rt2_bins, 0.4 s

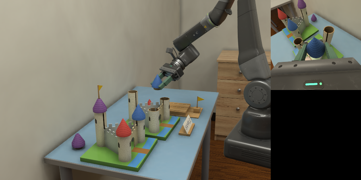R 492 97 192, 37 76 -54, 90 -44 0, 52. Base. Camera -134 1216 566, 53 -79 -30, -84 -55 -3

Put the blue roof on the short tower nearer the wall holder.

0 114 107 103 129 127 116 137 128 128 128
